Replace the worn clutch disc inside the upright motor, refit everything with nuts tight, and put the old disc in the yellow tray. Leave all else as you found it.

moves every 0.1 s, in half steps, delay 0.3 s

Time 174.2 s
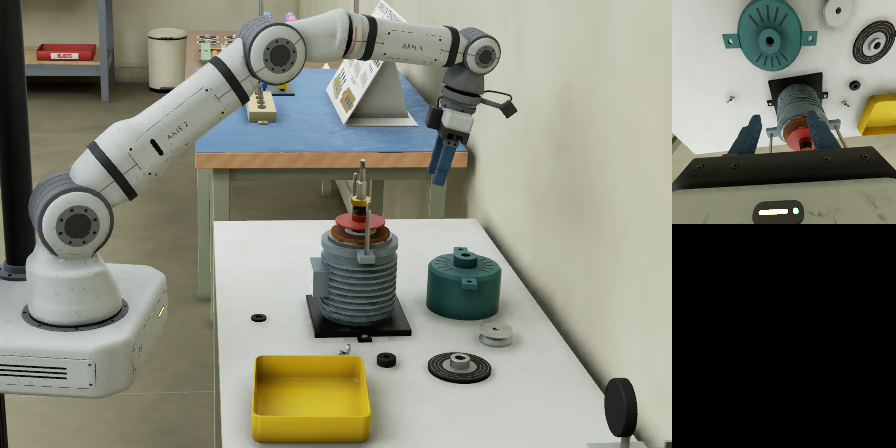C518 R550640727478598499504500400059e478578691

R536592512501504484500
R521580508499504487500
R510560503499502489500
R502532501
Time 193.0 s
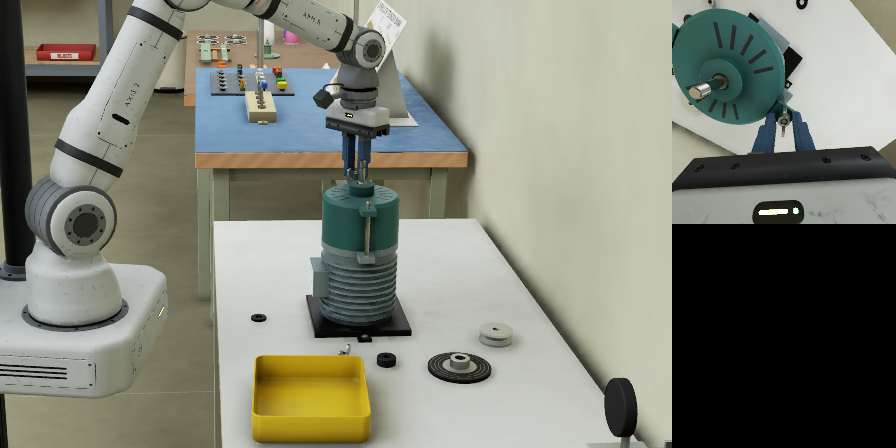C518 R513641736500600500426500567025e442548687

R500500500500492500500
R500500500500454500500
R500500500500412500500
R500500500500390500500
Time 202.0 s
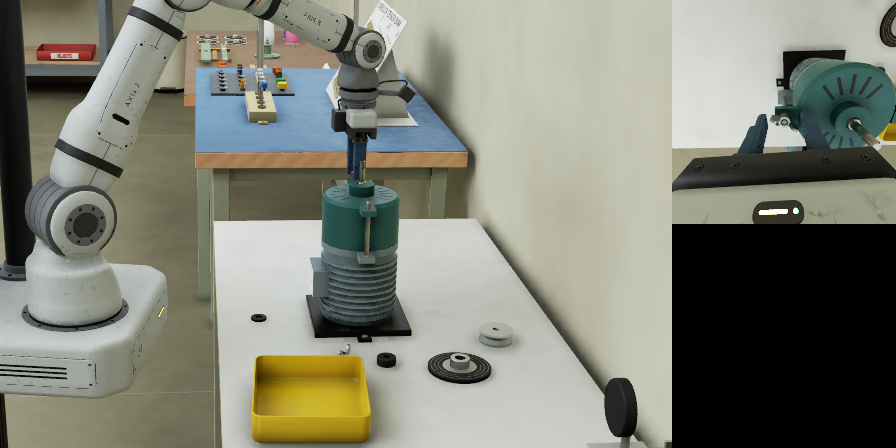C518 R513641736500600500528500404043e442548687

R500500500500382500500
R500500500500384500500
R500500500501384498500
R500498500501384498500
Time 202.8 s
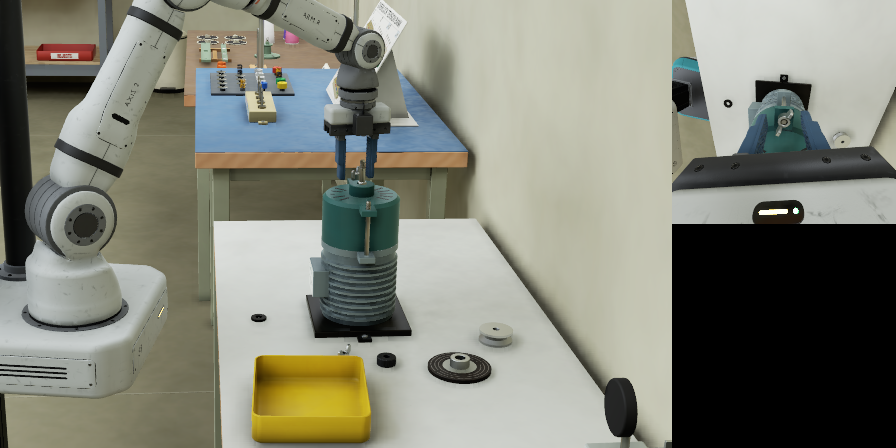C518 R513641736500600500593500537043e442548687

R500500500500384500500
R500500500500384500500
R498498499501394498464
R500500500501430498500
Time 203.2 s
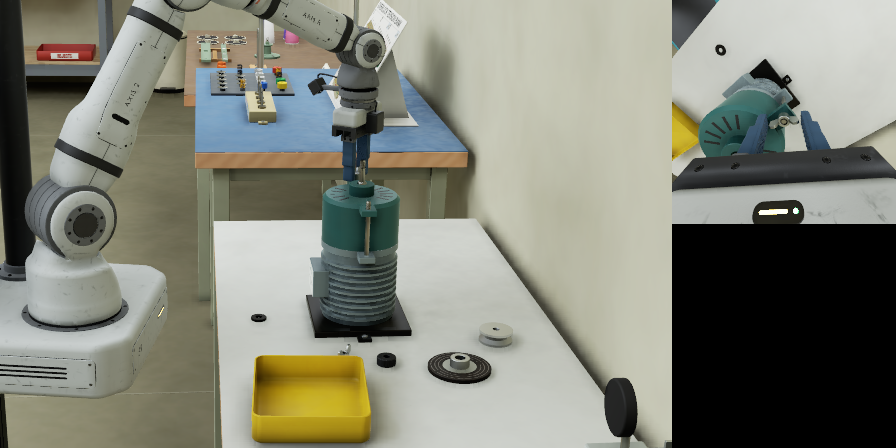C518 R513641736500600500525500597043e442548687

R500500500500470500500
hold
hold
R500500500500500500500
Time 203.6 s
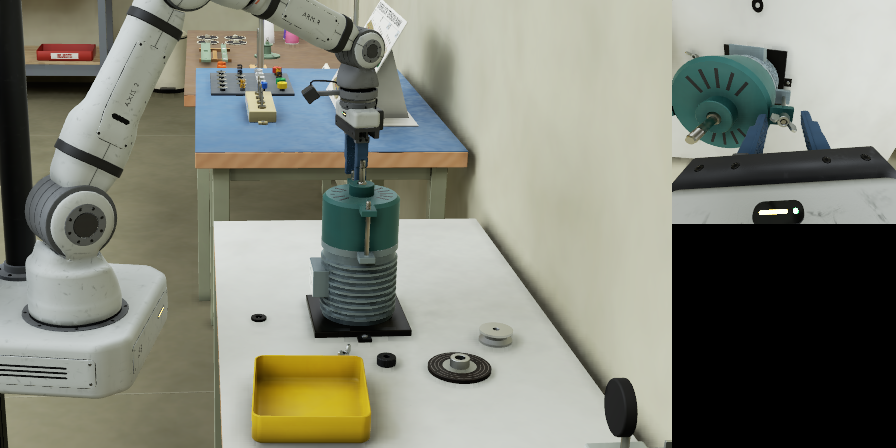C518 R513641736500600500466500594041e442548687

hold
hold
hold
R500500500500546500500
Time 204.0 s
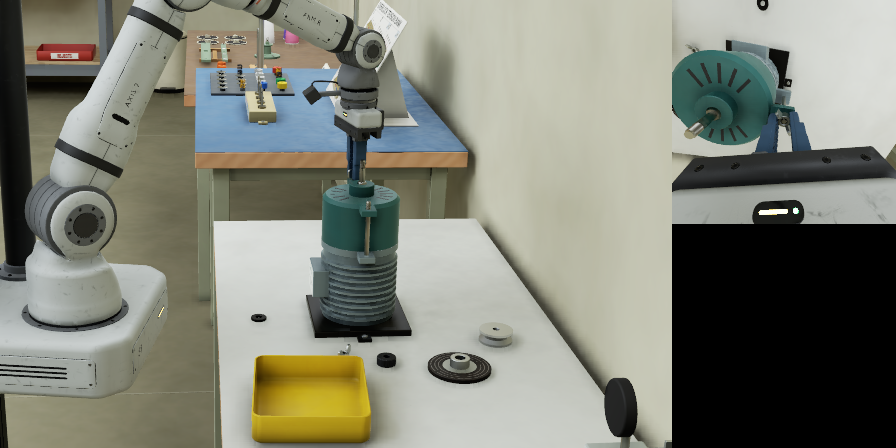C518 R513641736500600500463500593014e442548687

R500500500500592500500
R500500500500616500500
R500500500500616500500
R500500500500616500500
R500500500500616500500
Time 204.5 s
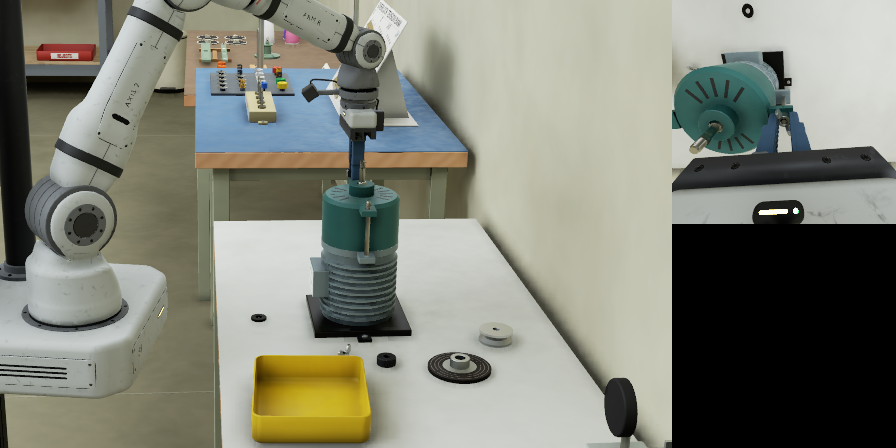C518 R513641736500600500504500600014e442548687

R500500500500618500500
R500500500500618500500
R500500500500616500500
R500500500500616500500
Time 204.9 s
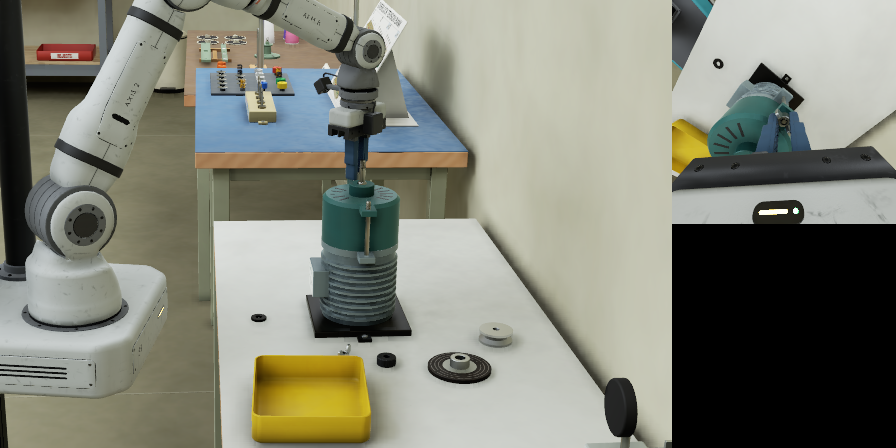C518 R513641736500600500569500572014e442548687

R499500502500618500500
R500500500500618500500
R500500500500616500500
R500500500500616500500
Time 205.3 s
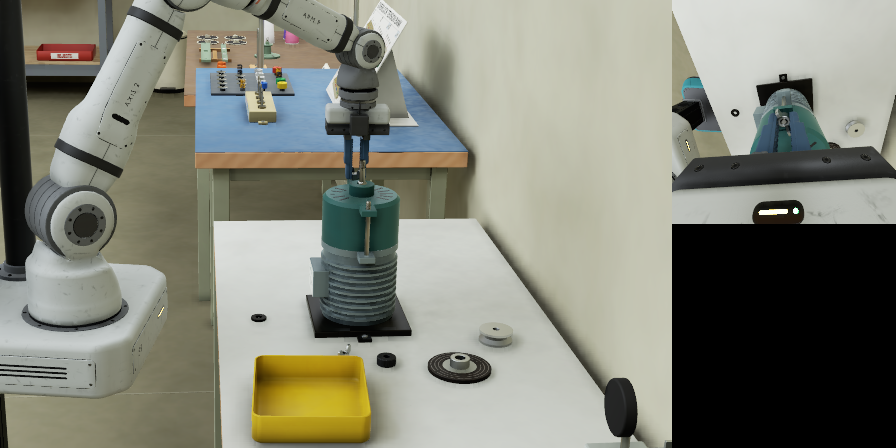C518 R513641736500600500600500497014e442548687

R500500500500616500500
R500500500500616500500
R502500501500618500500
R502500501500618500500
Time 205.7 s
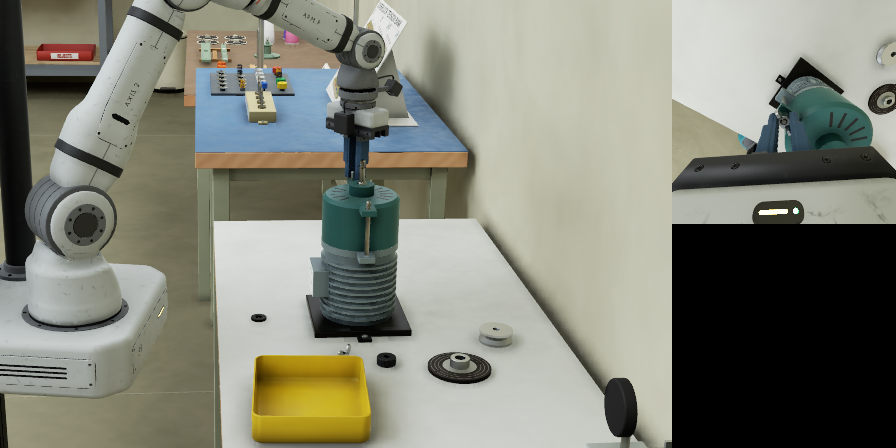C518 R513641736500600500565500424014e442548687

R502500501500616500500
R500500500500616500500
R500500500500618500500
R500500500500618500500
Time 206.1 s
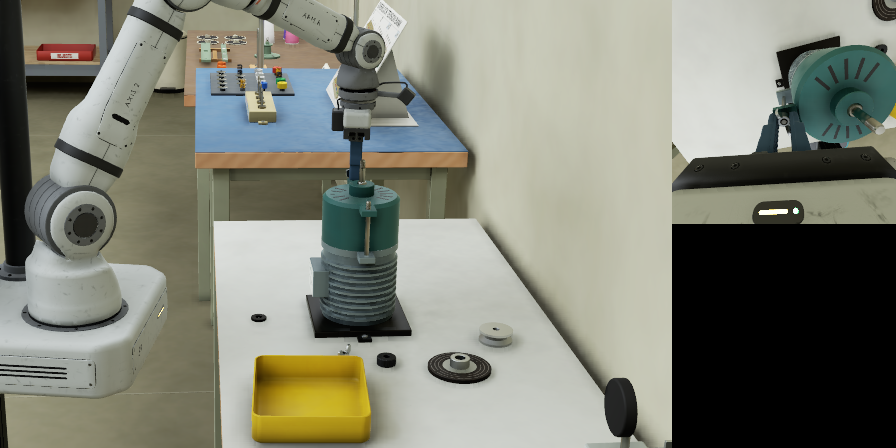C518 R513641736500600500487500401014e442548687

R500500500500616500500
R500500500500616500500
R500500500500616500500
R500500500500616500500
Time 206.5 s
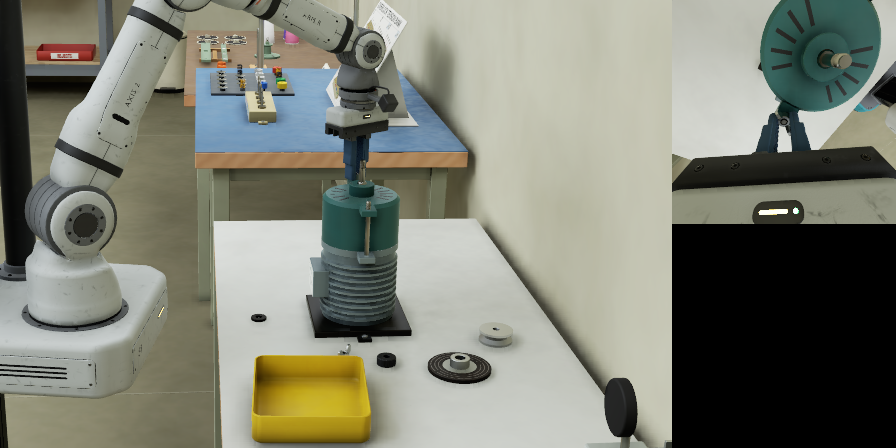C518 R513641736500600500413500452014e442548687

R500500500500618500500
R500500500500610500529
R500500500500570500500
R500500500500528500500
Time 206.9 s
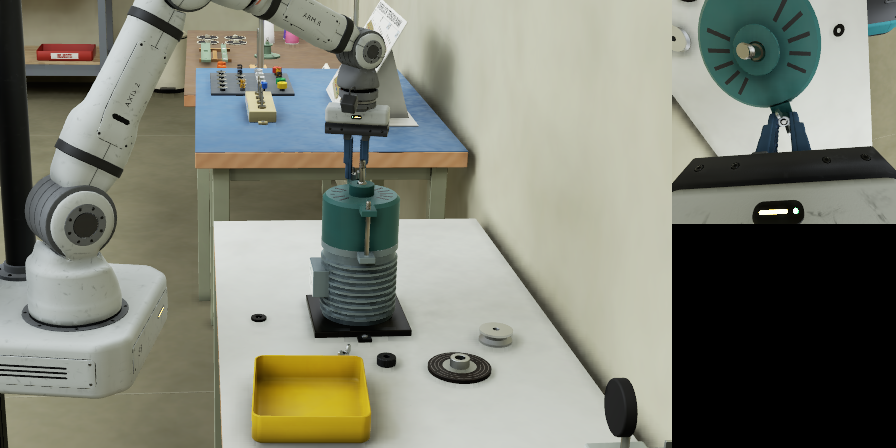C518 R513641736500600500402500522014e442548687

hold
hold
hold
R500498500500492500500
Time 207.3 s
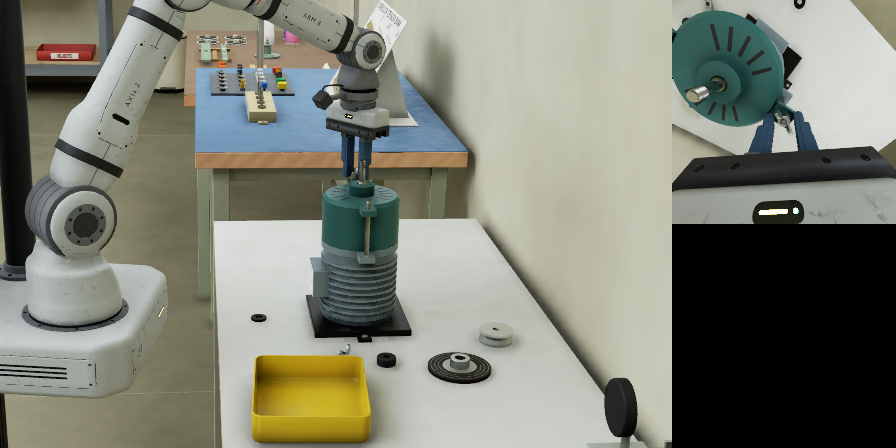C518 R513641736500600500427500568035e442548687

R500498500500456500500
R500500500500416500500
R498500499500396500500
R498500499500392500500
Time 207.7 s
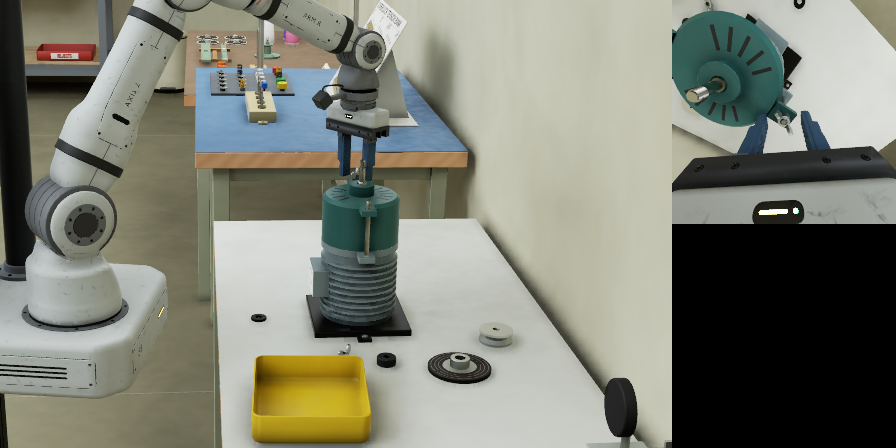C518 R513641736500600500425500566043e442548687

R500498500500390500500
R500500500500390500500
R500500500500390500500
R500500500500390500500
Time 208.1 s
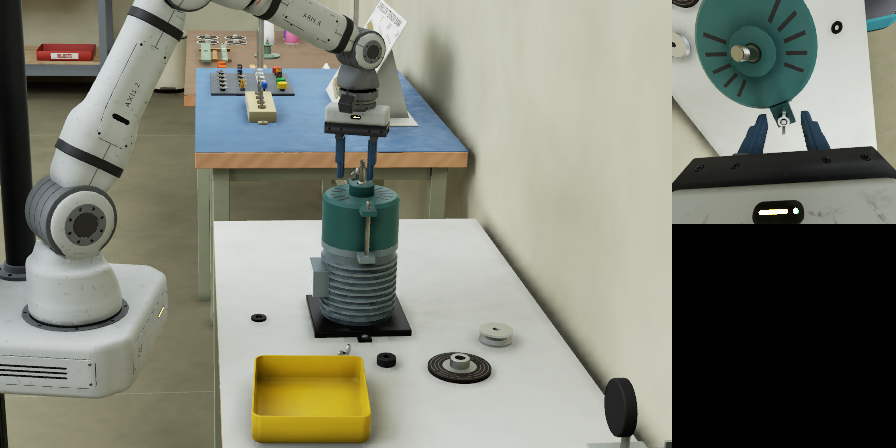C518 R513641736500600500400500506043e442548687

R500498500500390500500
R500500500500390500500
R500500500500390500500
R500500500500390500500
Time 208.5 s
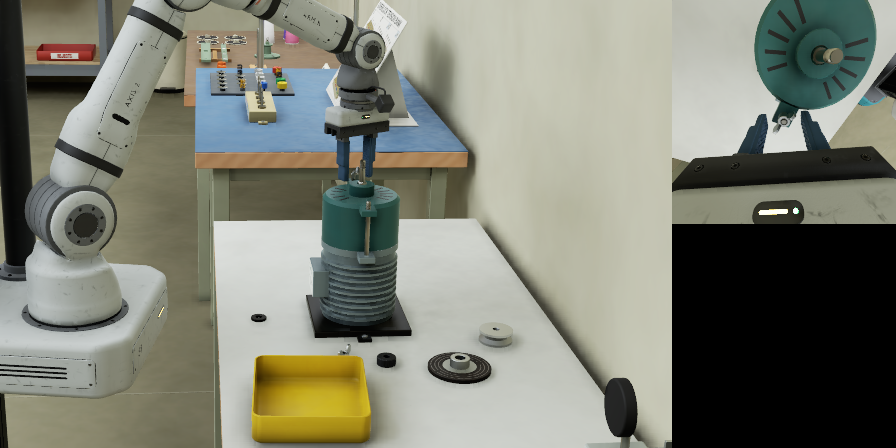C518 R513641736500600500425500434043e442548687

R500500500500390500500
R500500500500390500500
R500500500500392500500
R500500500500402500464
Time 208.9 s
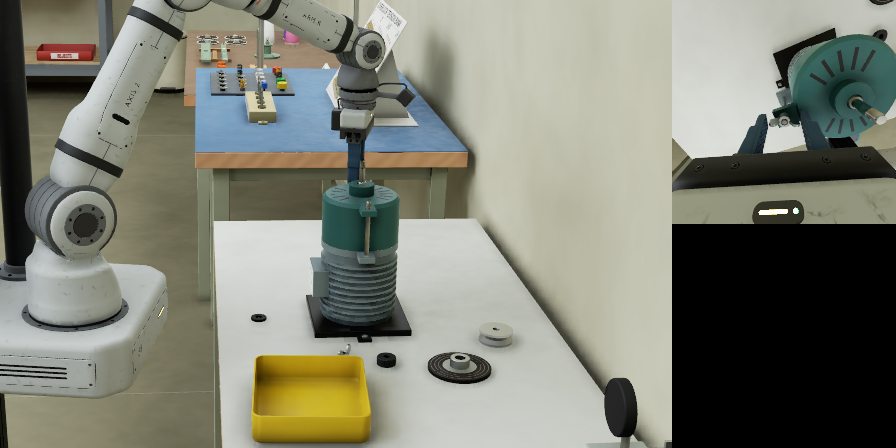C518 R513641736500600500504500400043e442548687

R501498498500436500500
R499498498500472500500
R500500500500492500500
hold
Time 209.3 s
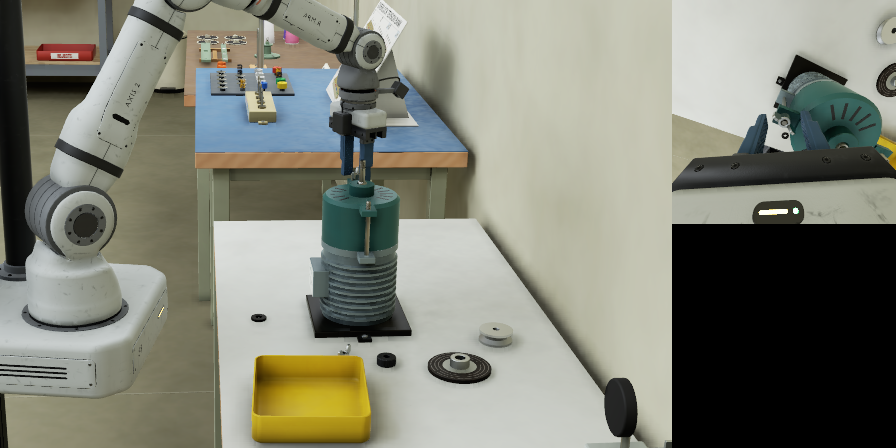C518 R513641736500600500564500423043e442548687

hold
hold
hold
hold
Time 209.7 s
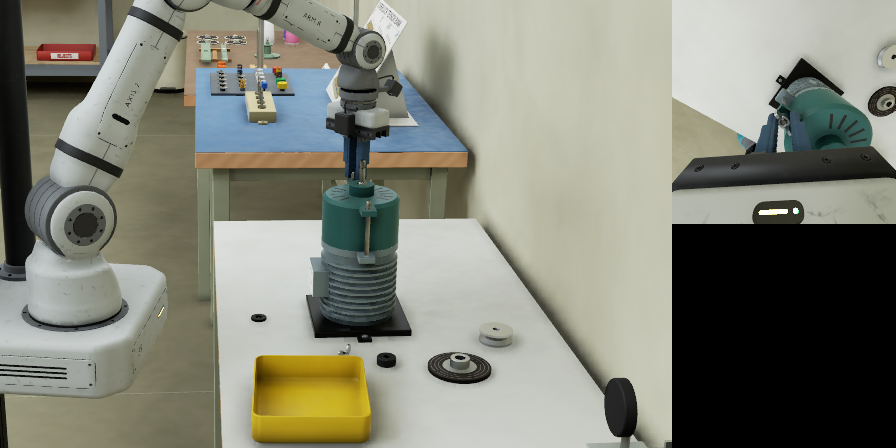C518 R513641736500600500574500433015e442548687

R500500500500546500500
R500500500500590500500
R500500500500610500500
R500500500500610500500
R500500500500612500500
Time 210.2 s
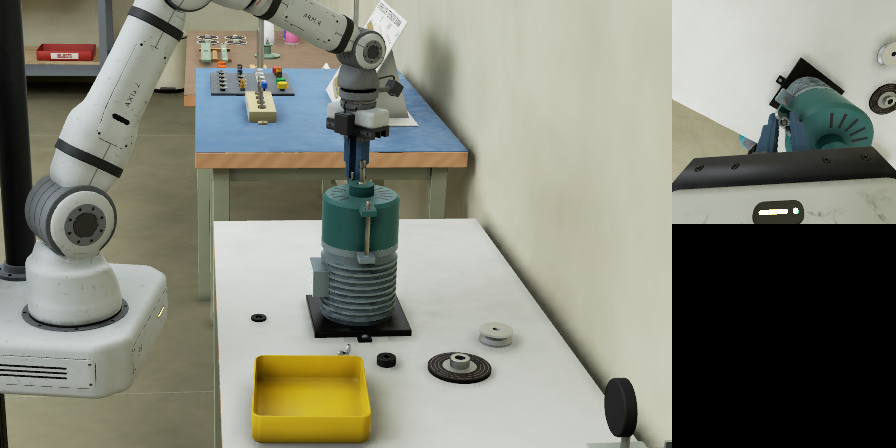C518 R513641736500600500558500419014e442548687

R500500500500606500500
R500500500500568500500
R500500500500528500500
hold
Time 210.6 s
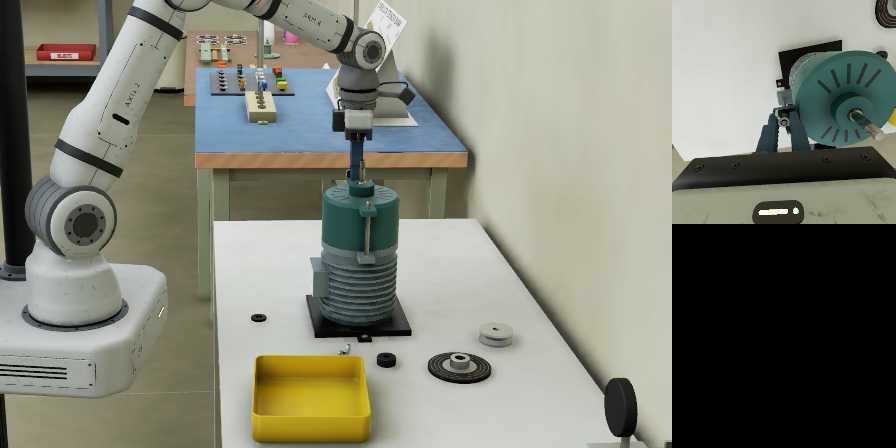C518 R513641736500600500493500400014e442548687

hold
R500500500500542500500
R500500500500578500500
R500500500500564500500
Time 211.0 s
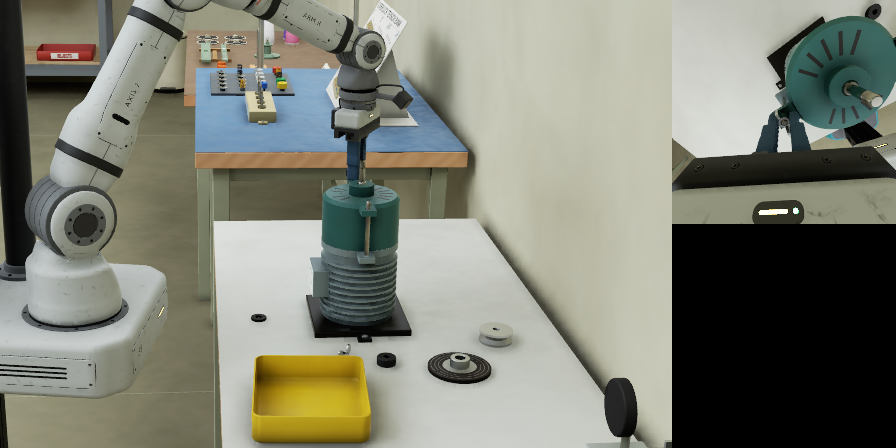C518 R513641736500600500463500407014e442548687

R499500502500528500500
hold
hold
R499500502500526500500
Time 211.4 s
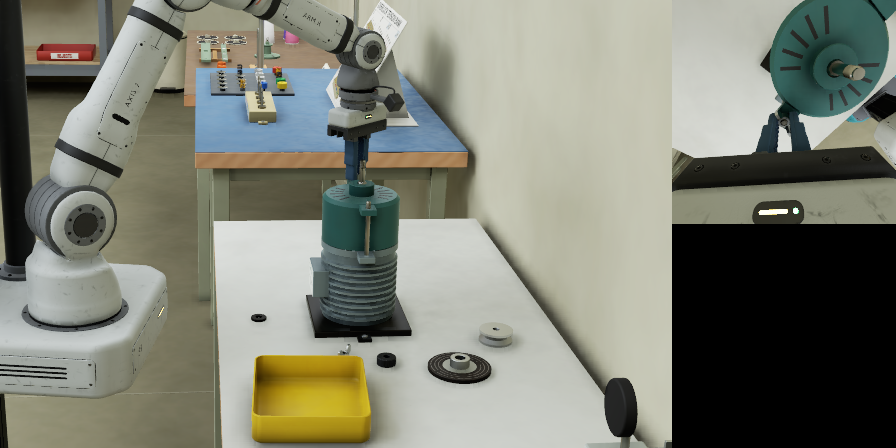C518 R513641736500600500433500426014e442548687

R499500502500550500500
R499500502500542500500
hold
hold
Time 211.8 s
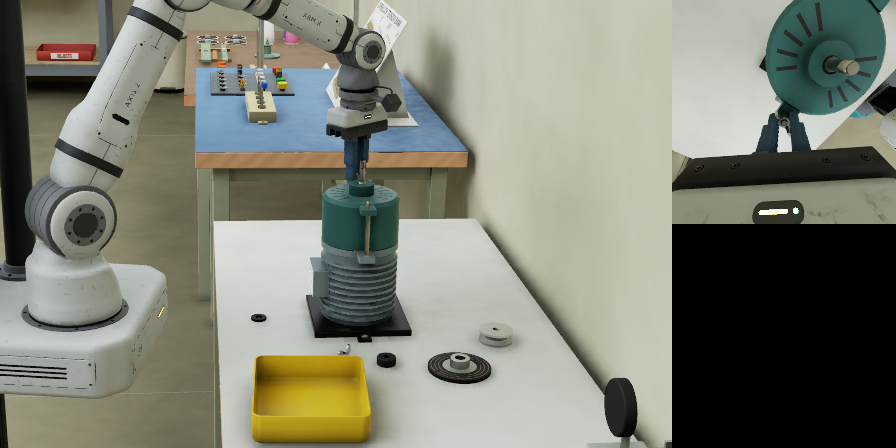C518 R513641736500600500423500436014e442548687

hold
R500500500502502501516
hold
hold
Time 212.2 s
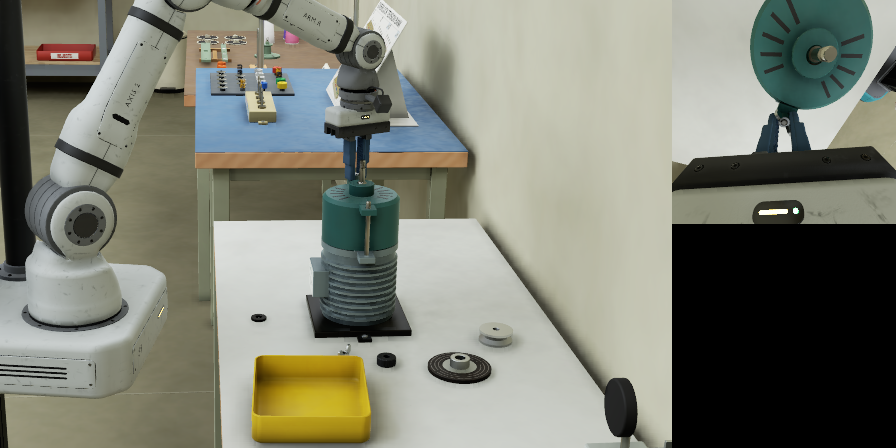C518 R513641736500600499416500446014e442548687

hold
hold
hold
R500486500
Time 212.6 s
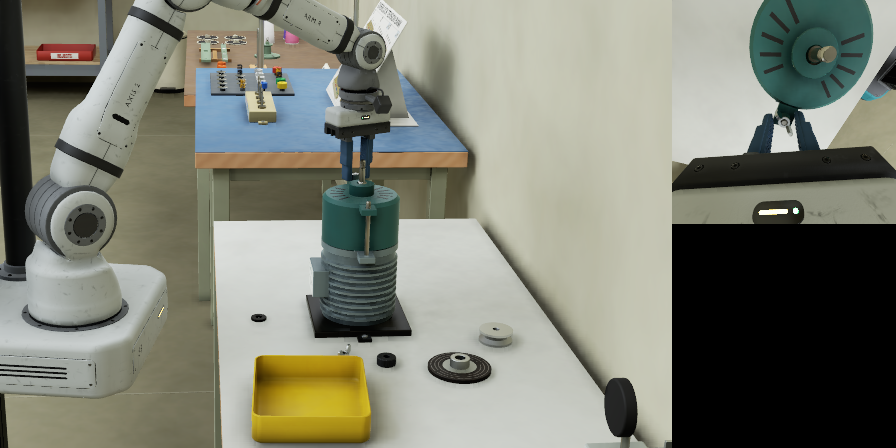C518 R513641736500600500415500447030e442548687

R500462500
R498434491500490500510
R497416472500476500500
R497416445500464500500
R494430419500456500500
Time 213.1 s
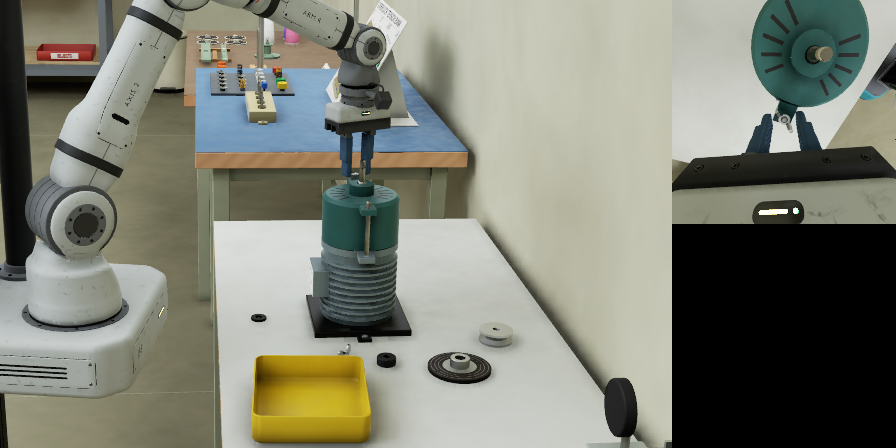C518 R513638736500600500415500447030e441548686

R493450400498450499500
R494470390498444499500
R493490386500440500500
R493510386500438500500
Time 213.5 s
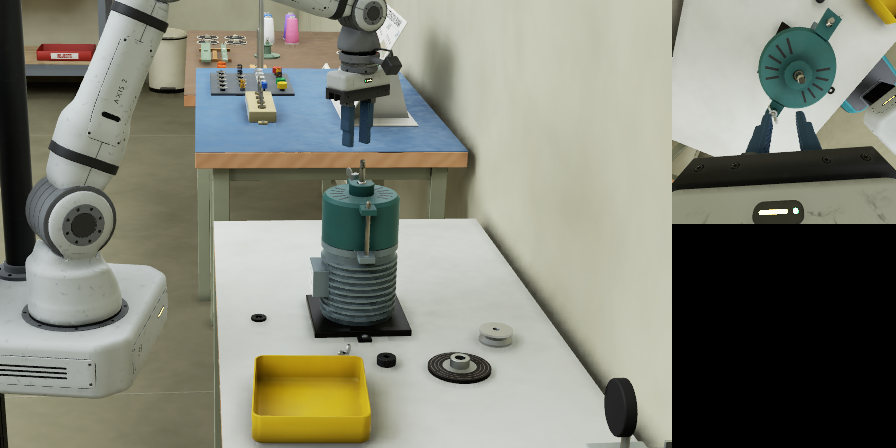C518 R513622726500600501430500429030e435543679

R494530390498436499500
R496550399498432499500
R495568409498430499500
R494582419498430499500
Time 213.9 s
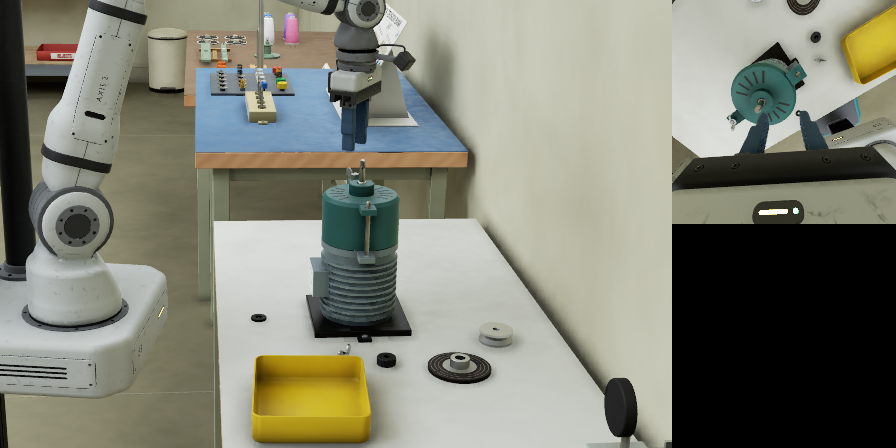C518 R511619702500600501465501406040e427539669

R496592434498432499500
R496602447498432499500
R499606458498434499500
R499610468500434500500
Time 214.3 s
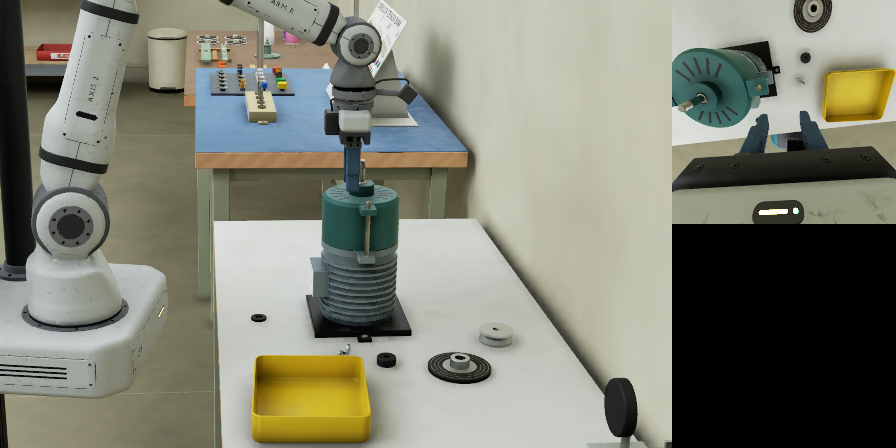C518 R510632683500600501513500401040e426539665

R500612479500438500500
R499614487498442499500
R500614494498446499500
R499614498500450500500
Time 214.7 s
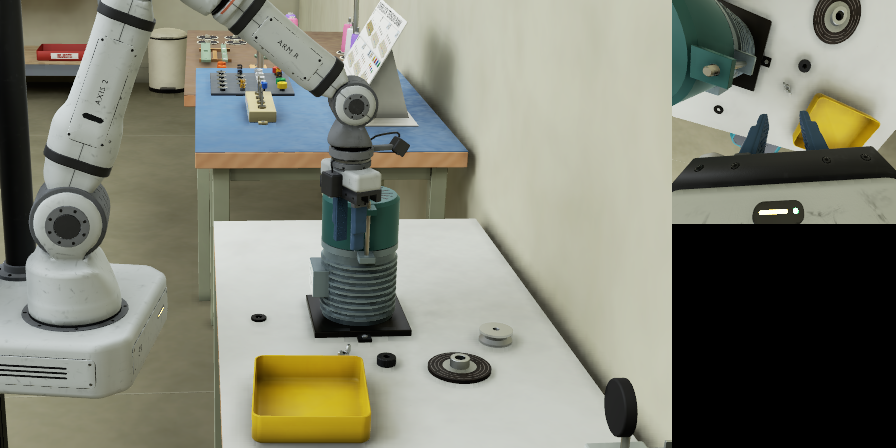C518 R510654674500600500557500418040e435541664

R498602499501458498500
R500582500501470498500
R500552500500482500500
R500522500500492500500
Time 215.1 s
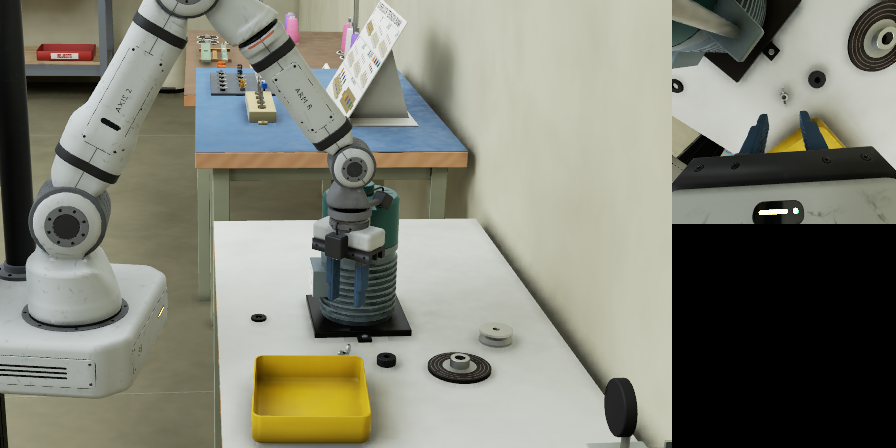C518 R510678672499600500584501446040e450548665

hold
hold
hold
R500518500
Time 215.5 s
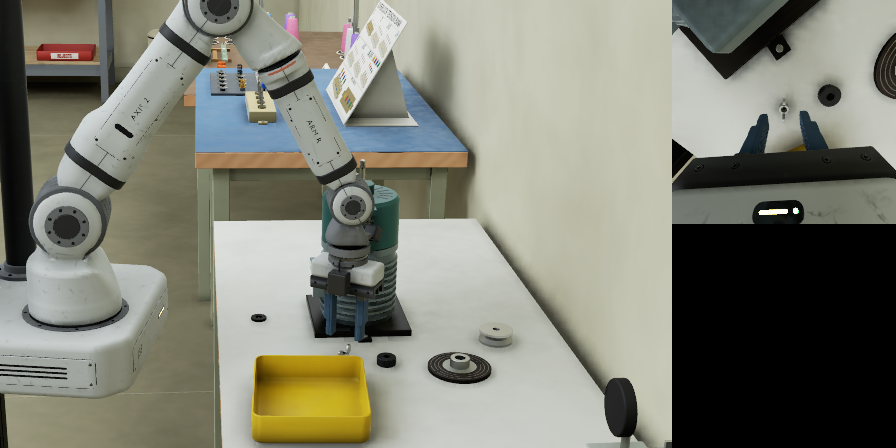C518 R510690672499600500592501460040e459554666

R498534499
R498540499
R501534498
R500526500500502500500
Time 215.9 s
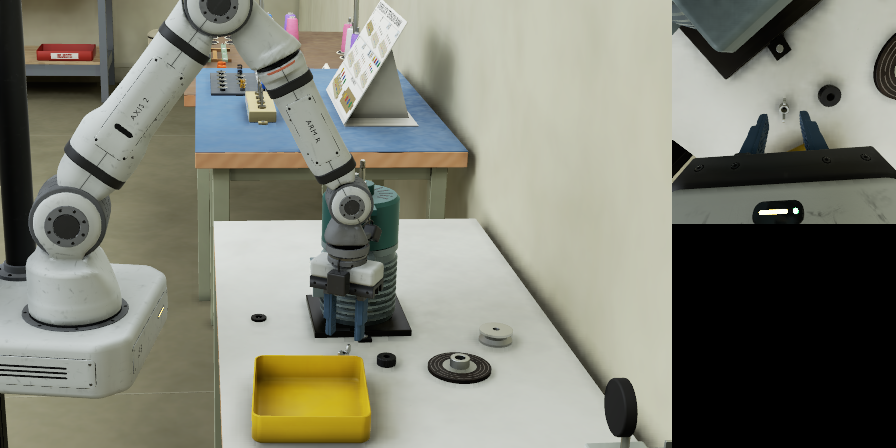C518 R509691672500600500592500460040e460554666

R500518500500504500467
R500510500500502500500
R500502500500498500500
R500498500500496500500
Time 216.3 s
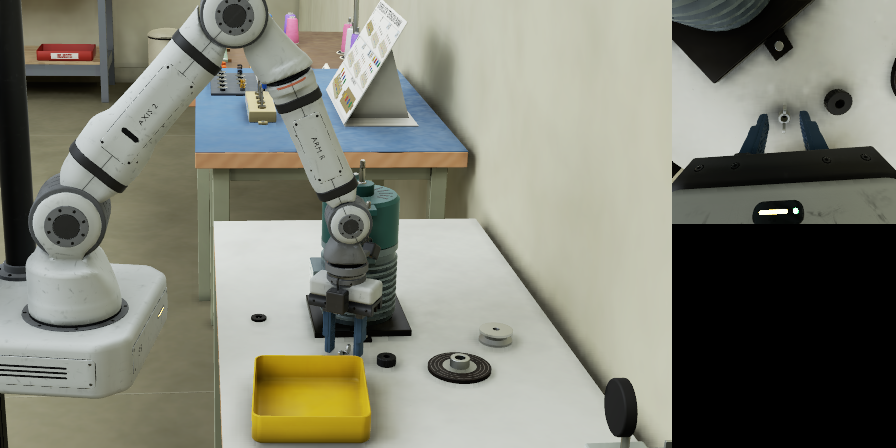C518 R509698672500600500592500460040e465558666

R500498500
hold
hold
hold
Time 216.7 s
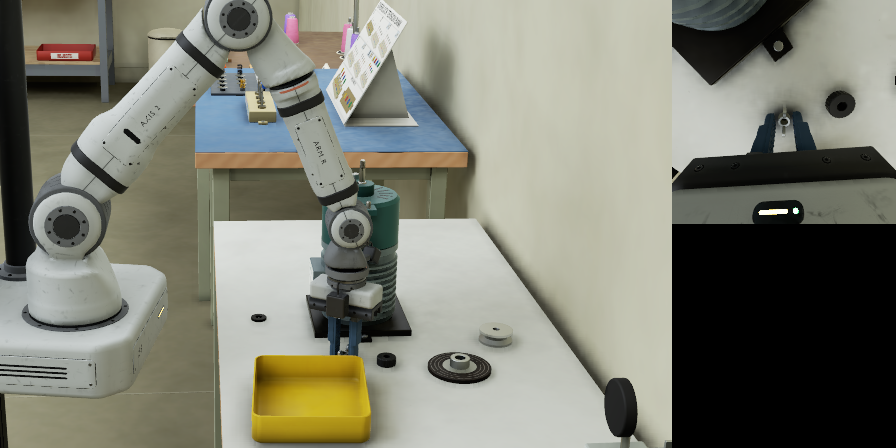C518 R509700672500600500592500460018e466559667

hold
R500478500500496500500
R500452500500490500500
R498424499500476500500
R498406499500462500500
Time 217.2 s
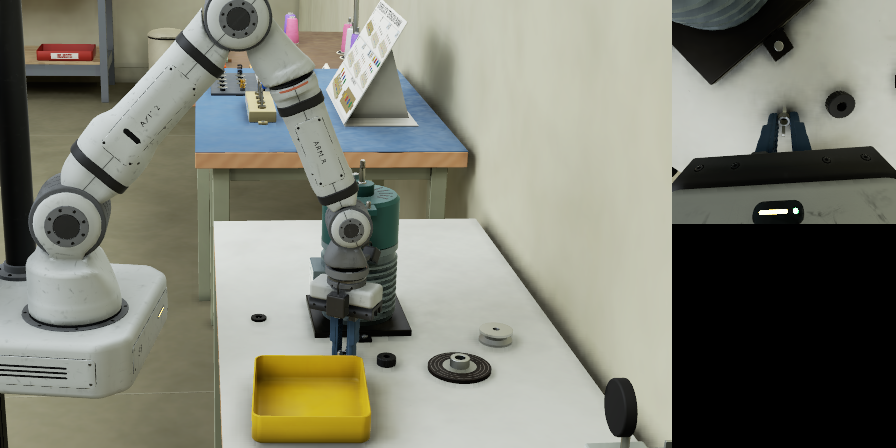C518 R509699672499600500592501460015e465558667

R500394500500450500500
R500392500500444500500
R501392502500438500500
R501394504500434500500
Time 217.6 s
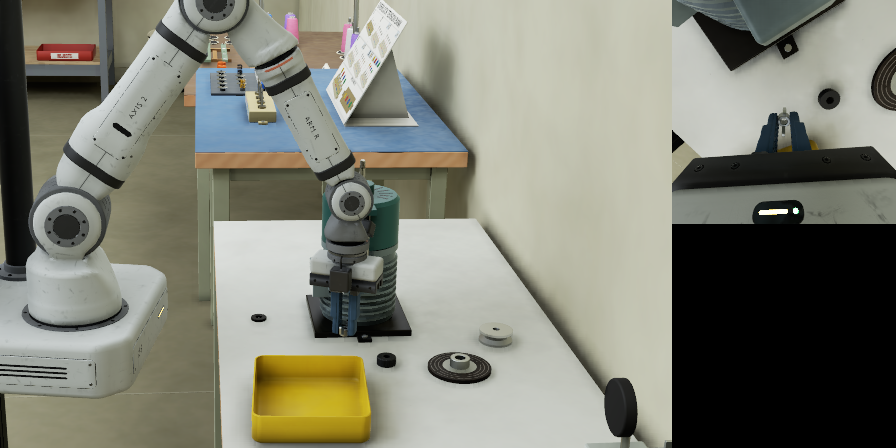C518 R509686672500600500597500476015e456551665

R502392507500430500500
R502394509500428500500
R505394512500428500500
R506394516500426500500
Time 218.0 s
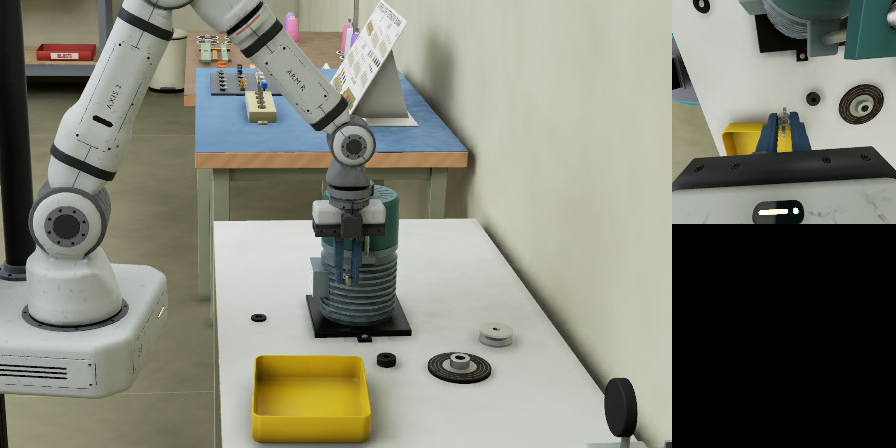C518 R509663672500600500598500519015e440543664

R509396521500426500500
R509400527500428500500
R514408537500434500500
R517424549500438500500
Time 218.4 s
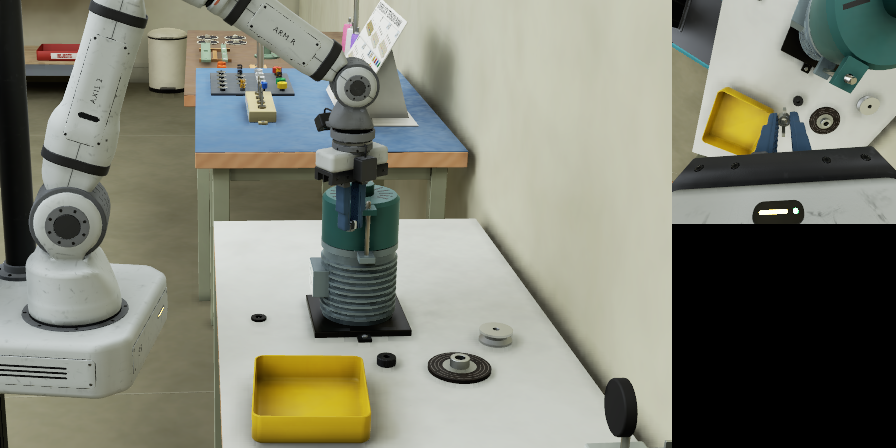C518 R510641675500600500576500565015e428539663

R521458556500448500500
R521496558499456502500
R521542552500458500500
R519570543500458500500
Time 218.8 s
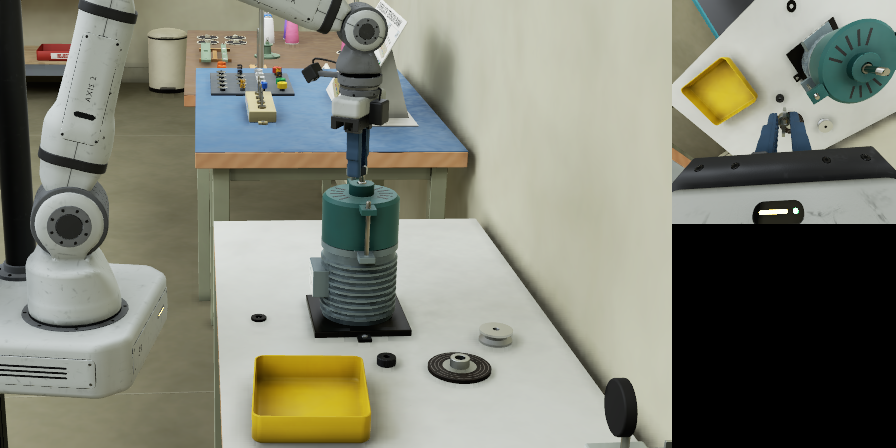C518 R513622682500600500536500593015e425539664

R511574526500464500500
R504558514500474500500
R499532504
R500510500502496499500
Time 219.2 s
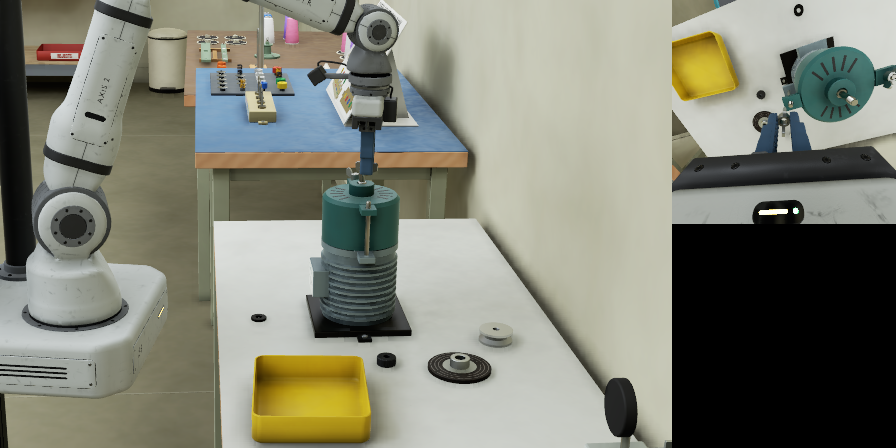C518 R517628693500600500505501600015e432541668

hold
hold
R498506499
R498514499
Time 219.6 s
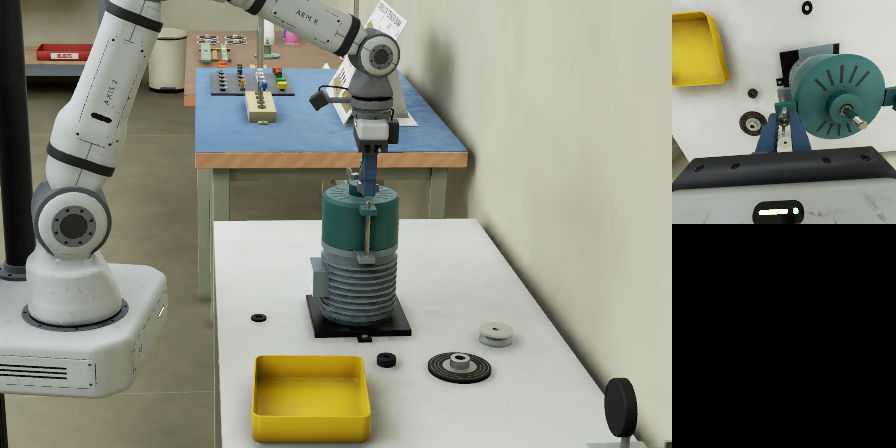C518 R518636695500600500493500600015e435542670

R500518500
R500514500
R500508500
hold
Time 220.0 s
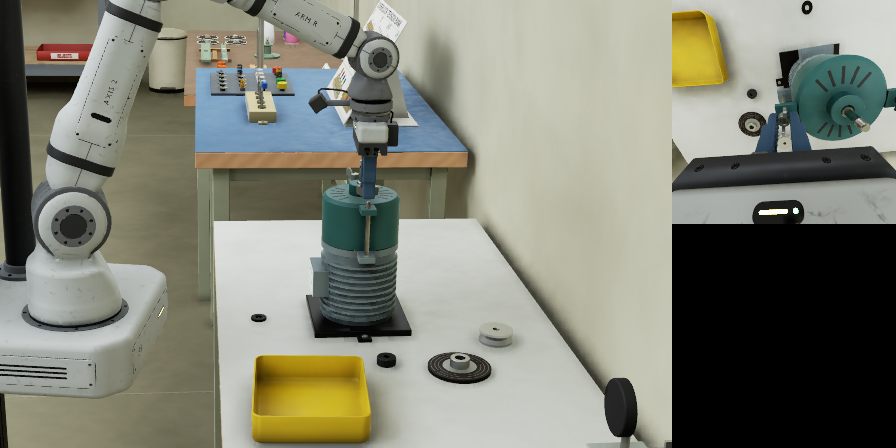C518 R517637694500600500493500600015e436542670

hold
R500500500
R500492500
R498492499
hold
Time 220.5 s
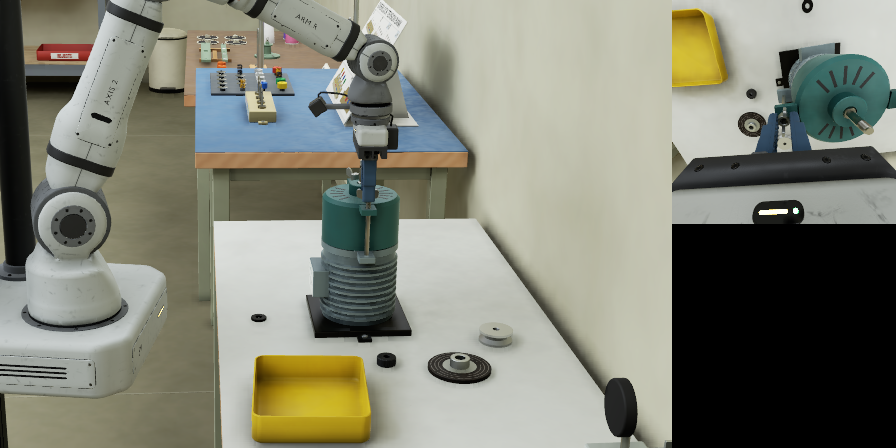C518 R518638695500600500493500600015e436542670

R498506499
R500514500
hold
R500508500
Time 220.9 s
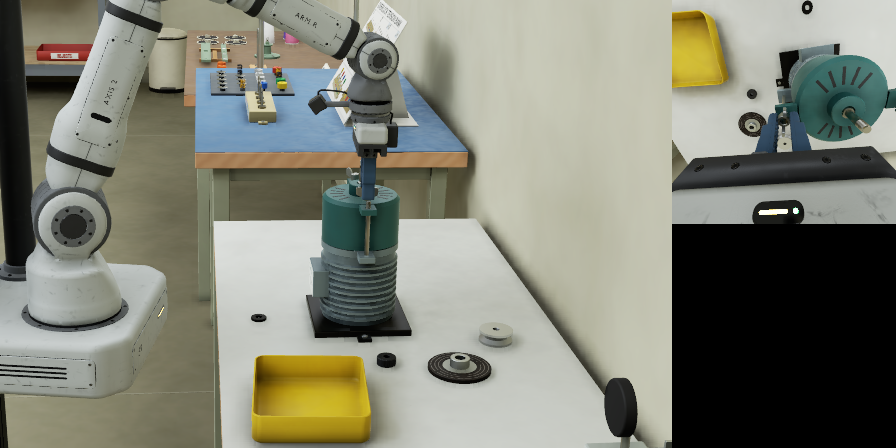C518 R517637694500600500493500600015e435542669

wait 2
R500500500
R500492500
R502490501
R502494501
R504508501
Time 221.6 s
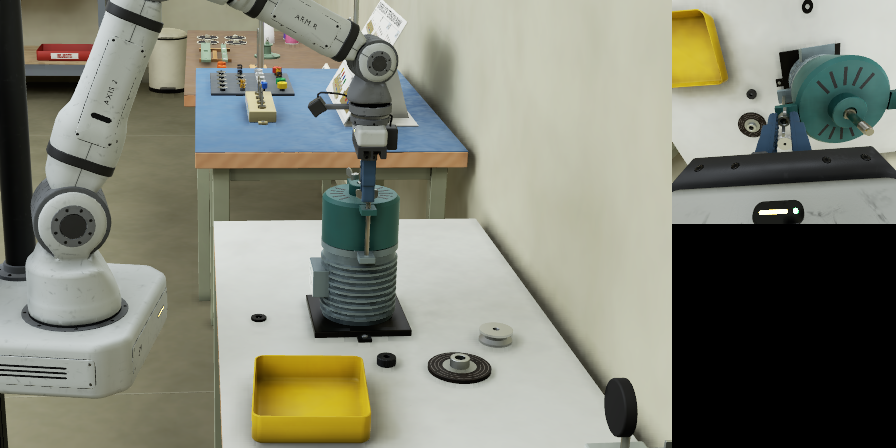C518 R517638694500600500493500600015e436542670

R502514501
R500512500
hold
hold
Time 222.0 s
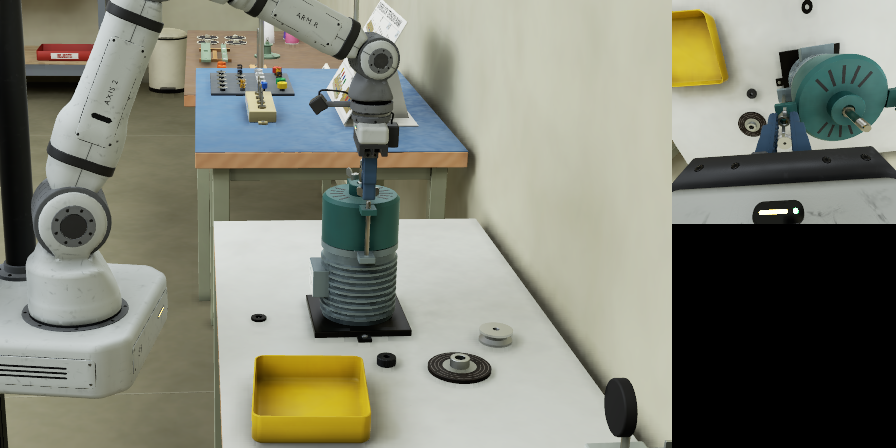C518 R518638695500600500493500600015e436542670

hold
R500506500
R500514500500508500500
R500512500500546500500
R500504500500588500500
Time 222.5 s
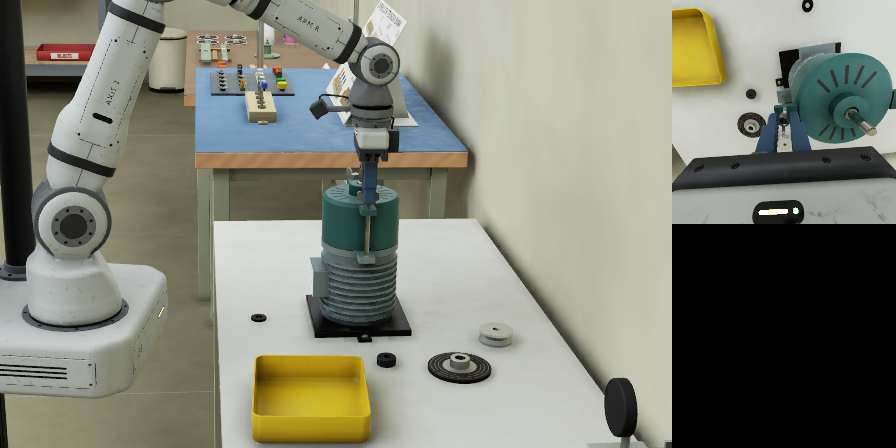C518 R518639695500600500493500600015e437542670

R498504499499612502500
R498504499499618502500
R498504499500618500500
R498504499500618500500
